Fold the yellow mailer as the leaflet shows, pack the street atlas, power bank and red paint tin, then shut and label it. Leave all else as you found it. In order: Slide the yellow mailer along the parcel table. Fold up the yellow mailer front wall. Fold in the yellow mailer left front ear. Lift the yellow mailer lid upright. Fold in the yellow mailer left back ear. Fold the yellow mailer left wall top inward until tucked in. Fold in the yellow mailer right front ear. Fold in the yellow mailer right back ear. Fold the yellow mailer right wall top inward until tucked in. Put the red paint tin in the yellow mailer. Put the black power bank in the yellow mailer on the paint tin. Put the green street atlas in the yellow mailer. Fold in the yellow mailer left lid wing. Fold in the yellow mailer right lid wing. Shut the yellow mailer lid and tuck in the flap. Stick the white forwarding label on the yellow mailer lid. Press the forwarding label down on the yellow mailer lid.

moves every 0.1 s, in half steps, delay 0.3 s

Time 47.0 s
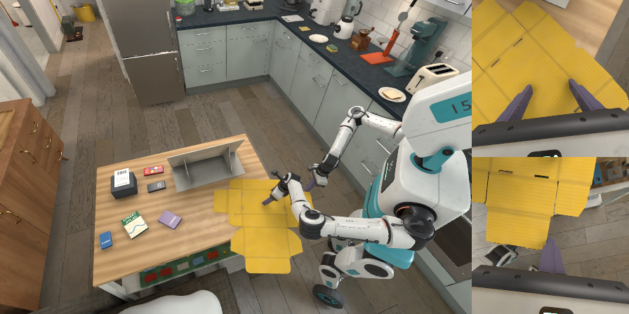C550 R611798431477597493499507600000e667705492 L555793416471594520557500582090e574699334

R476438531495500498500
R460462531490500499500
R438482536486500499500
R423494539481500499500e495496498
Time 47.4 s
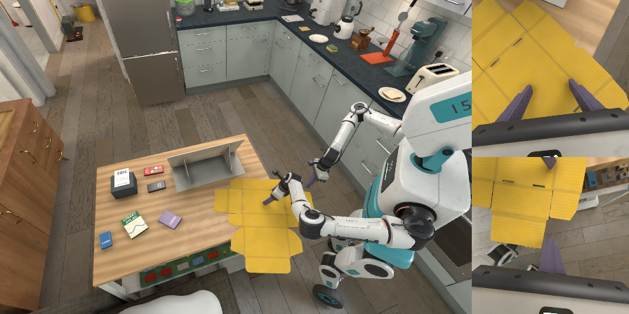C550 R610788434477597493499507600000e669700495 L555793417471594520557500582090e574699335

R415498541478500501500
R412498543479500502500
R415500544479500500500
R415500541479500500500
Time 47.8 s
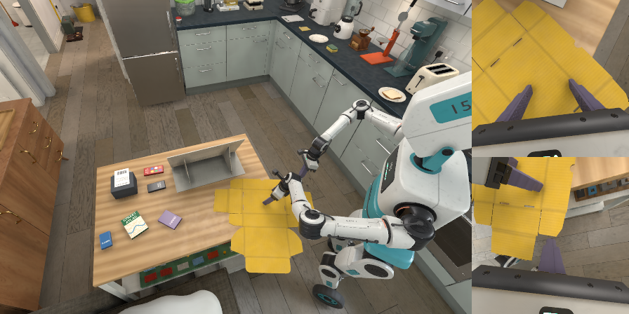C550 R596784443478596481499520598000e670697496 L555793417471594520557500582090e574699335

R417498540480502502500
R423498539482502501500
R451500527489500501500
R481502510496500502500
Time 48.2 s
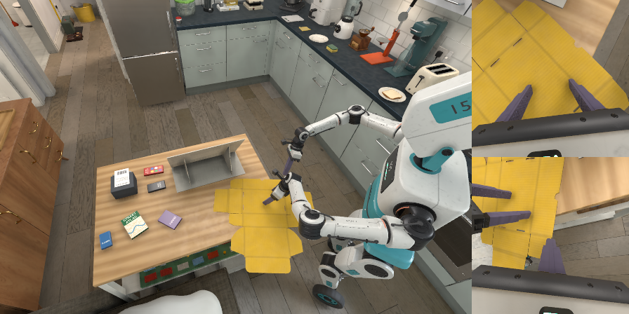C550 R575784453478590463500538593000e662703489 L555793417471594520557500582090e574699335

hold
hold
hold
hold
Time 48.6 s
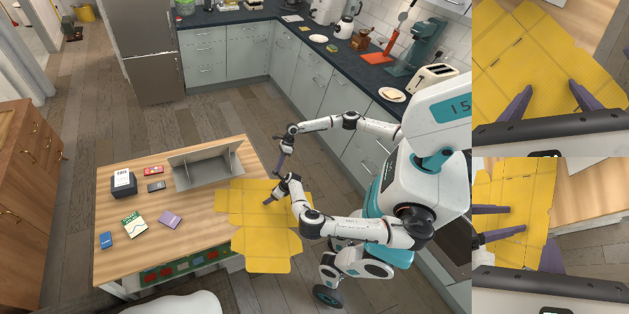C550 R569783456478588458499543590000e657706484 L555793417471594520557500582090e574699335

L505488497
L506470494500502500500
L502468487502502504500e494476481
L505486472506502506500e494484464
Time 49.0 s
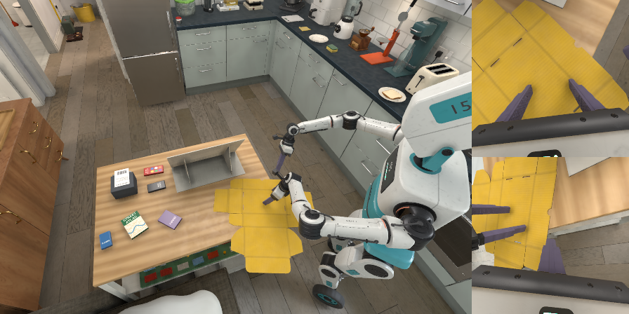C550 R569783456478588458499542591000e657706484 L556793417472594520558500582090e574699335

L509498445510506515500
R499508498 L514502422516510521500
R501544493 L517502427515510519500
R501580486 L515504448512506514500
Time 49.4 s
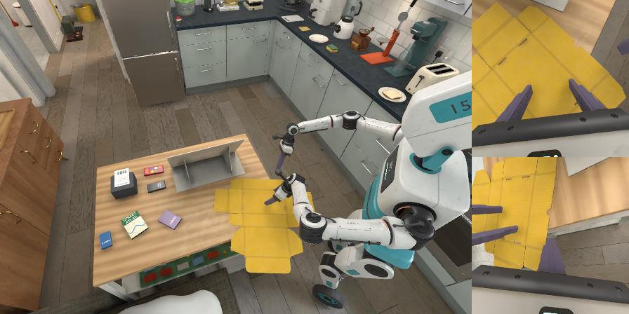C550 R569784456478588458499542591000e657705484 L557788412468592523559500581090e572695330

R503580485 L508516473507504508500
R501554486 L501526490
R500526479 L499530498
R500504475 L500528500
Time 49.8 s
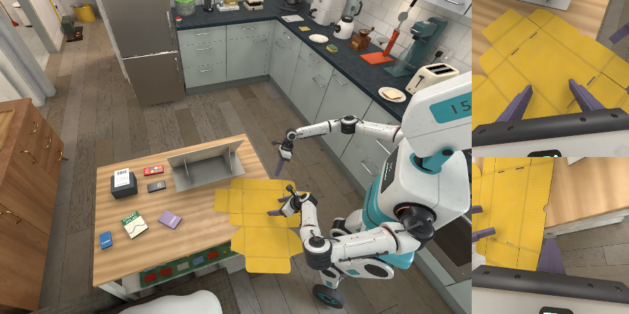C550 R569795454478588458499543590000e655710481 L560789398459584535564500577090e574698310

R498486476 L501522497
R497472481502502499500 Le499504507
R490448473509500500500
R482426458517498498500
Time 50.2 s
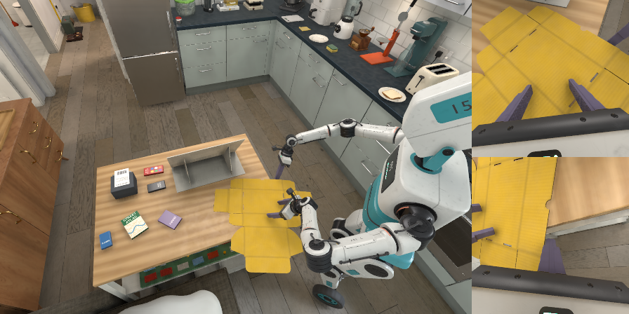C550 R569799449478588459499542591000e655714478 L560793398458583536564500576090e574701309

R470426432520498496500
R464444413519496494500 L503522501
R469474401515496490500
R475498407512498489500
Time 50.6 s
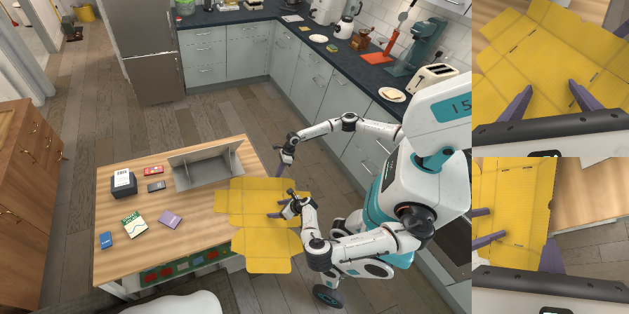C550 R568787445479593468500532595000e654706481 L560793397457583535564500577089e574700309

R484516420505498493500
R489524438501500497500
R494518464499500498500
R498504488496500500500
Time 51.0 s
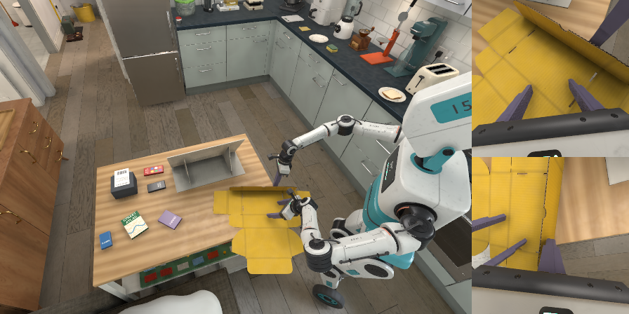C550 R563783427487597479500521598000e641699467 L560793397457583535564500577089e574701309

R511486521488502504500
R528474555481502508500
R551486573480502509500
R568504563481502506500
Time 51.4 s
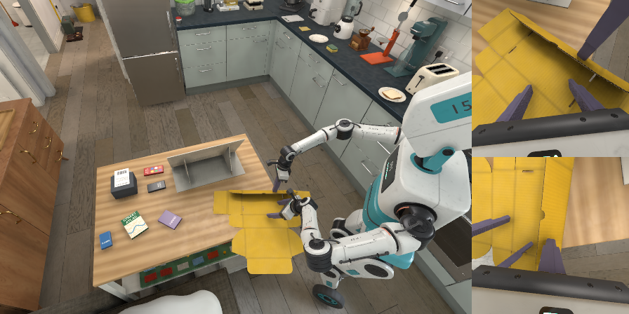C550 R562785423487597479500521598000e638701461 L560793397457583535564500577089e574700309

R581516545482502505500
R586520529485502506500e590508574
R577522508489502506500
R560518485493502504500
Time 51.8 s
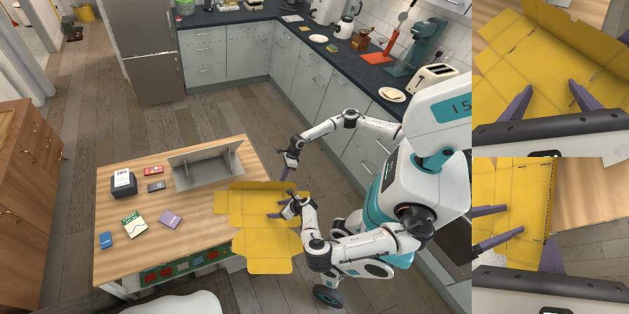C550 R575782436481592467500534594000e653701482 L560793397457583535564500577089e574700309

R539510458
R519504442
R495500428
R477498424502500499500
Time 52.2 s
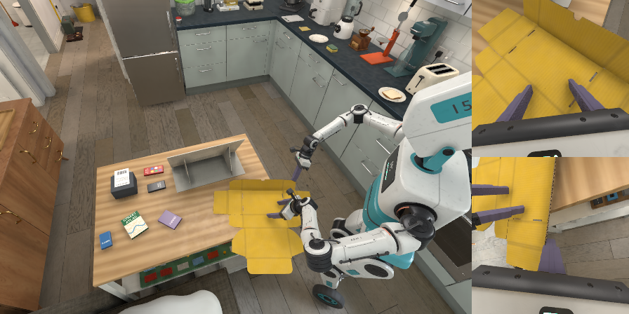C550 R590786435476589461500540592000e669703494 L560793397457583535564500577089e574700309

R457502433509498495500
R439508451515498494500
R428518473523498492500
R424526494527496490500
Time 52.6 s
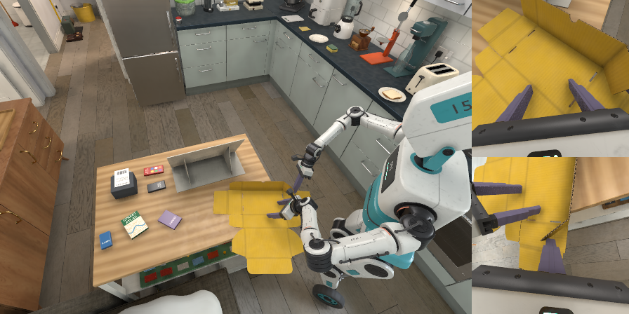C550 R588786420476590462500539592000e663703490 L560793397457583535564500577089e574700309

R423526517527498490500
R431522537524500494500
R451514547515500499500
R463506545
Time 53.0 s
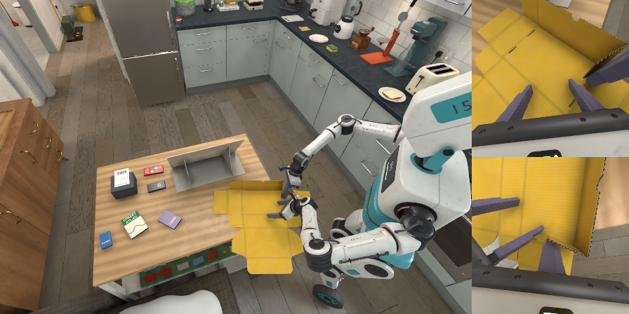C550 R573790415484596478500522597000e645703472 L560793397457583535564500577089e574700309

R457496512488502507500
R447488474473502513500 L505514497
R457494458467504515500 L512480480
R471502459468506517500 L518444458500500496500
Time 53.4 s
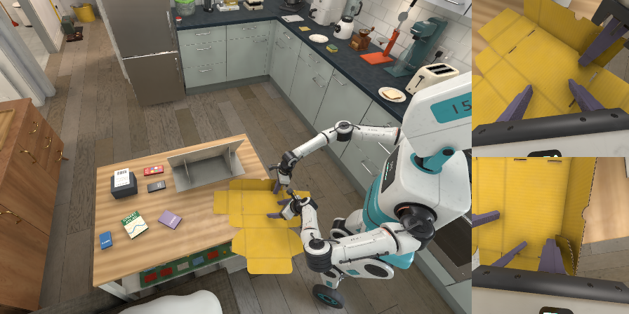C550 R563792424486598485500515599000e639704461 L560793397457583535564500577089e574700309

R486506469478504514500 L511436440509496491500e520456414
R494508481486502508500 L506462424516494482500e537460391
R498520492 L502488415519490476500
R500530500 L499500414521488472500
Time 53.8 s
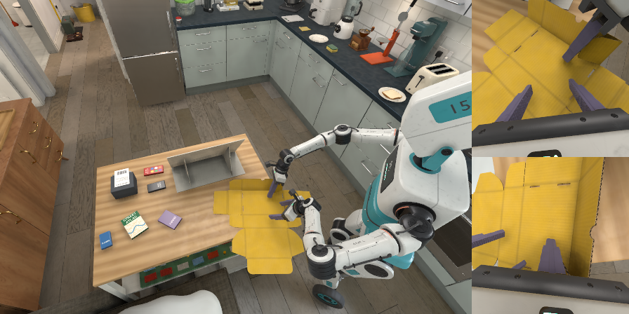C550 R555791415475590464500537593000e640709460 L562785391459584536564498577090e575697303

R500526500 L498504412523490471500
L496504413521490472500
L496504425519490476500
L498504437518490479500
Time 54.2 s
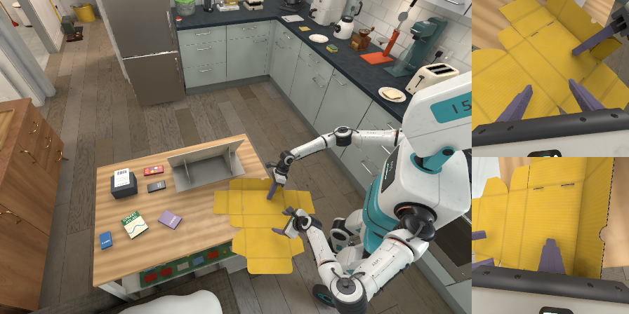C550 R554793414473588460500541591000e642712460 L563782373472584546555475580090e586691279

L498504442516492480500
L495504441515492481500
L497504440515492481500
L498502437516494480500
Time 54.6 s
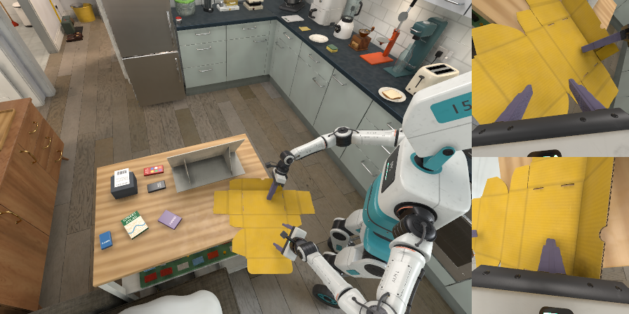C550 R554793414473588460500541591000e641712460 L562782357482580557542454578090e601688262

L497502431520492478500
L497502427522490474500
L496500420522490474500
L494498417524490473500
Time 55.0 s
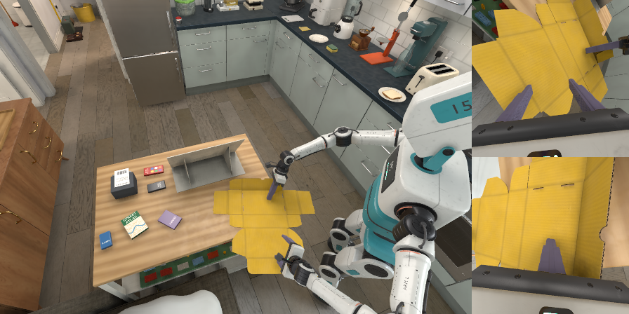C550 R554793414473588460500541591000e641713460 L562782342489575565530440574090e610688256

L494500414523488471500
L494500421522488474500
L495500453514494483500
L495500487
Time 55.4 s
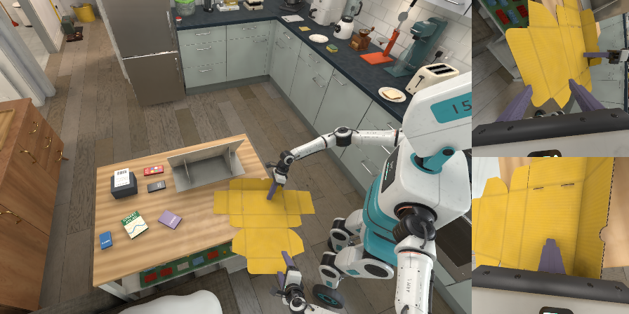C550 R554793414473588460500541591000e641713460 L561782324498564577510423564090e614688254

hold
hold
hold
hold
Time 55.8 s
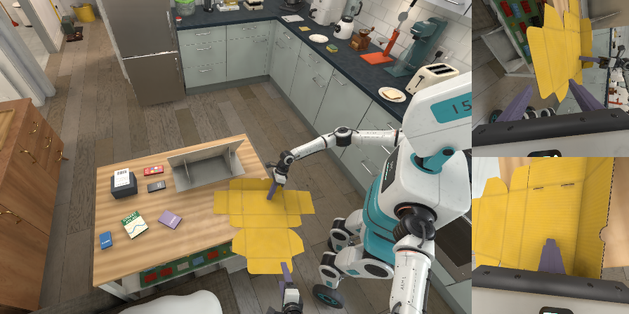C550 R554793414473588460500541591000e641712460 L561782315500557582500418557090e611688256

L496504500
hold
hold
L498504501
hold
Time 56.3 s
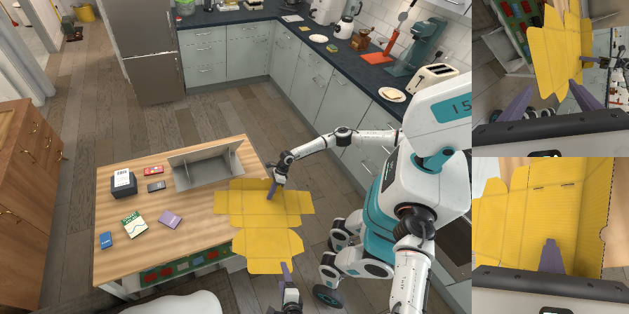C550 R554793414473588460500541591000e641713460 L560782315500557582500418557090e611688256

hold
L497502499500498500460
hold
L498502501500500500500
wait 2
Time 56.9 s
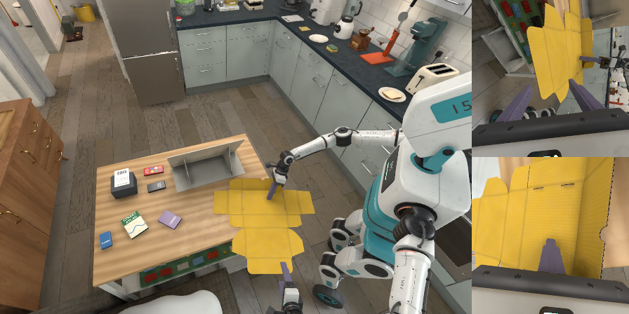C550 R554793414473588460500541591000e641713460 L560782315500557582500418557090e611688256

hold
L501522502
L507560505500496500500
L508570507500494500500
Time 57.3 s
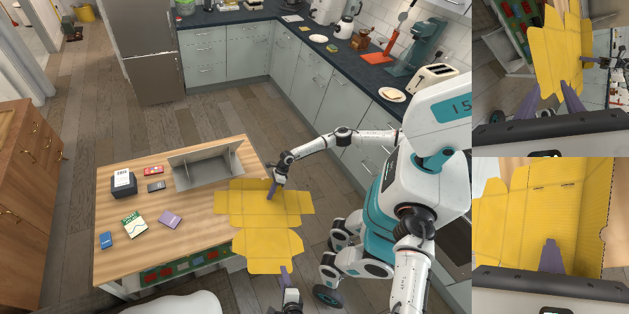C550 R554793414473588460500541591000e641713460 L560782315500557582500418557050e611688256

L504544507e482518517
L500514516e503508501
L498500530
L494484549
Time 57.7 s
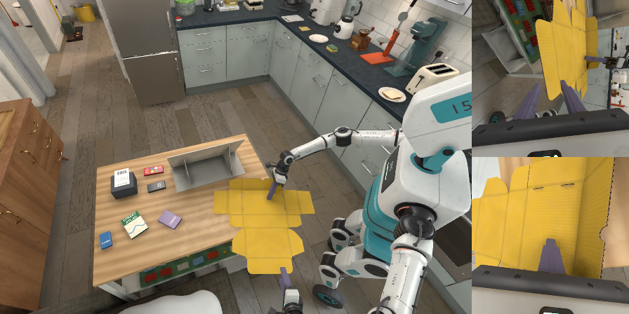C550 R554793414473588460500541591000e641712460 L562792316498557582499418557050e604691260

L489468563
L479456570
L471448581
R503524496500500500500 L465446578
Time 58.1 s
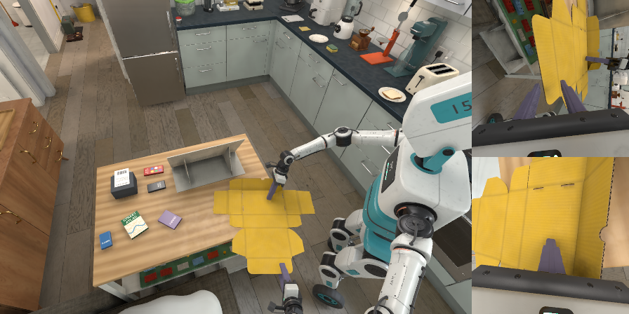C550 R554793414473588460500541591000e641713460 L562792323498557582499418557050e605691260

L460444569
L459440563
L459436559
L469448544
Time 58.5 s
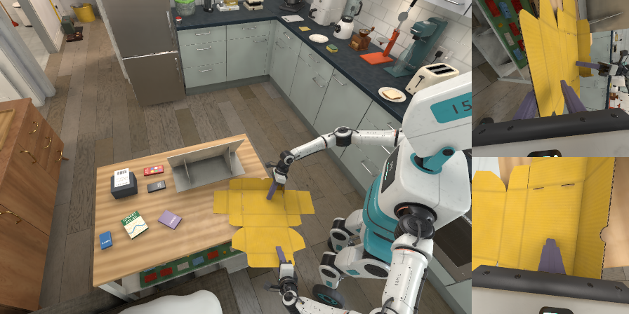C550 R554793414472587460500541591000e642713460 L556779340497557582499418557050e605689260

L484476520
hold
hold
hold
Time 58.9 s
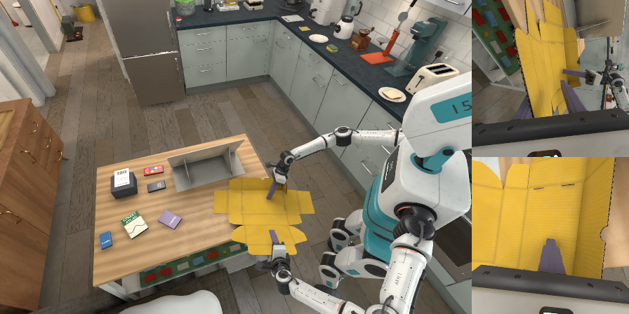C550 R554793414472587460500541591000e642713460 L549768351498557582499418557050e603688261

L494502501500500500460
L490502503500500500460
L493502504500500500460
L496502502499500498464
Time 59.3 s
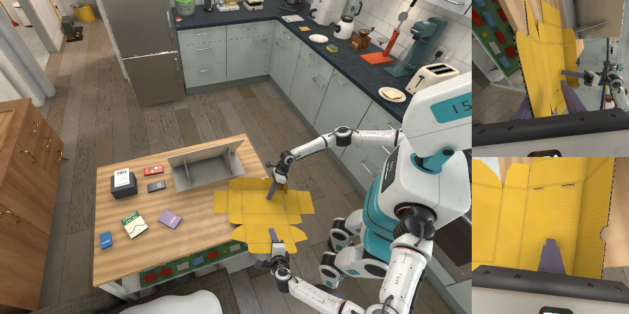C550 R554793414472587460500541591000e642713460 L549767351498557582499418557050e603688261

hold
hold
L498500505
L499498510500502500500
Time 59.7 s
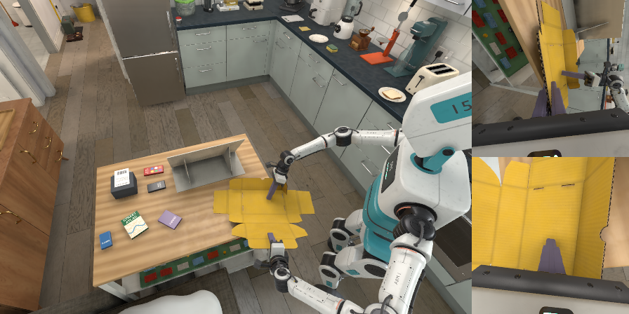C550 R554793414472587460500541591000e642713460 L548767351497558581498418558003e602688261

L500482525487502498500
L499466544471502497500
L498458556467502498500
L500458559467502498500
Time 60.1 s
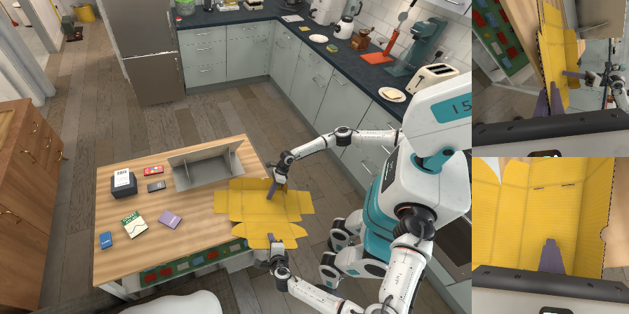C550 R554793414472587460500541591000e642713460 L548767351498559581499419559003e602688261

L498464560467500498500
L498470563467500498500
L498476567467500498500
L496480568467500498500
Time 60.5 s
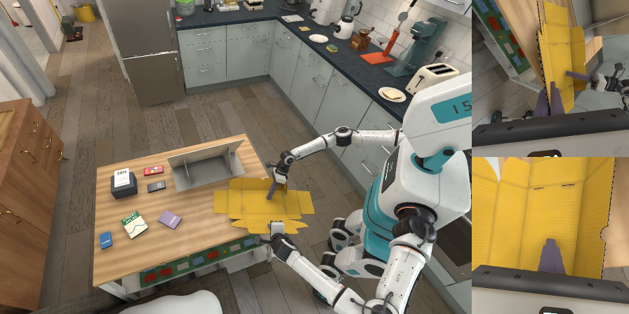C550 R554793414472587461500541591000e642713460 L547758359498578562498438578003e598685265

L497486570465500498500
L497490570464500497500
L497496570466500496500
R504524498 L495502571467500498500
